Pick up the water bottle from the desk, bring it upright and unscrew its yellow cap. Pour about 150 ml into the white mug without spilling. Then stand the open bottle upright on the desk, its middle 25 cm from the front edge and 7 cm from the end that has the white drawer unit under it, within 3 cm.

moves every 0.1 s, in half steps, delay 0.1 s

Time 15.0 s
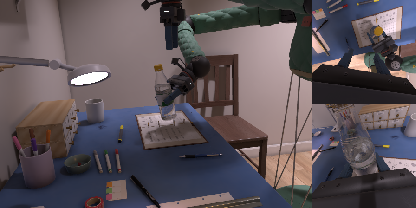C517 R500571494423545455450502587058e546505638 L510522484501600500536500593061e581488382

R490488535492496519500e520524536 L467508587500522502500
R495492526495498514500 L474506572500518500500
R499492510 L482502552500514500500
R502494502500500504500 L488502535500510502500
L496500518
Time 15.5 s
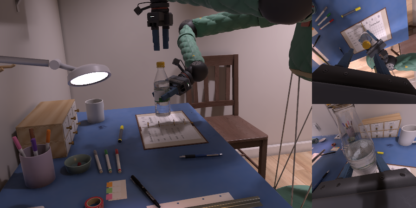C517 R498569500420534451448500586058e550508646 L503524502500600499550501586061e571488398

hold
L502496498502500500500
hold
hold
hold
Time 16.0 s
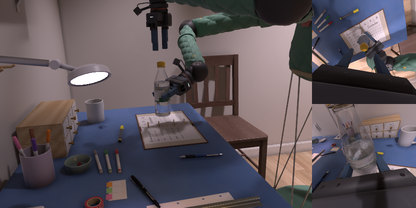C517 R498569500419534451448500586058e550508646 L503524503500600500551500586061e570489398

L504498496
R503496494 L505498492
hold
hold
R504494498
